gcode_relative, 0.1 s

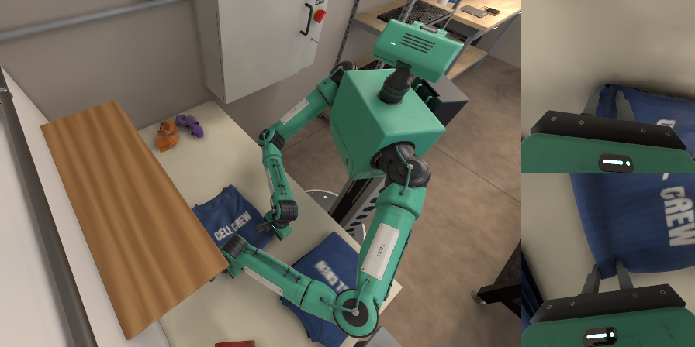R 438 213 802, 17 0 -99, 48 -87 8, 30. L 629 321 800, 17 -2 -99, 47 -88 10, 30. Base. Camera 593 582 1776, -13 -57 -81, -99 16 5

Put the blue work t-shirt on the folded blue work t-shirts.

T1 G91 G1 X0.6 Y-1.1 Z-0.1 A0.0 B0.0 C0.0 S24.5
T2 G91 G1 X0.9 Y-1.1 Z-0.3 A0.0 B0.0 C0.0 S24.7
